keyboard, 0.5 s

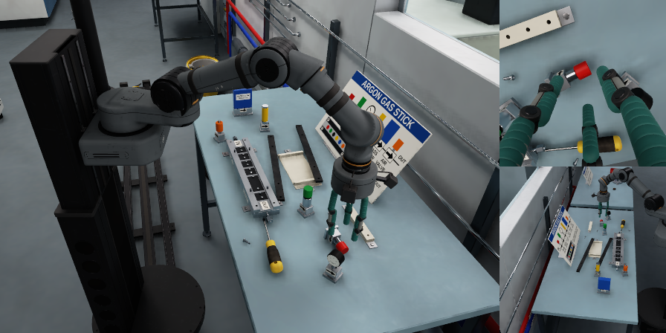R 242 759 768, 0 100 0, 63 0 -77, 52. Base. Camera 846, 0 59 81, 100 0 0

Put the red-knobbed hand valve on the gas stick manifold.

> d6 f31 s8 e15
